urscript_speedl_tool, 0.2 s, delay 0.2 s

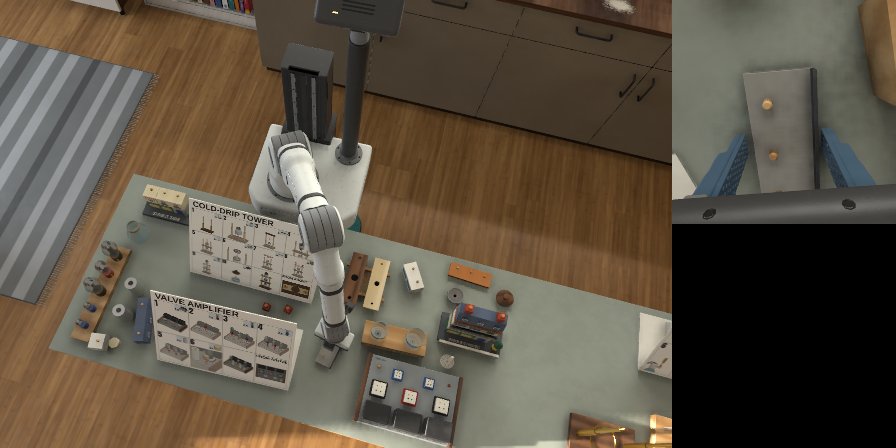R 38 1694 335, 0 100 0, 90 0 -44, 65. Base. Camera 2474, 2 92 40, 100 -3 0

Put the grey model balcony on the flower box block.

speedl(in_tool([0.002, 0.000, 0.005, 0.00, 0.00, 0.00]), a=5)
rq_move(151)
set_base([0.000, 0.000, 0.00])
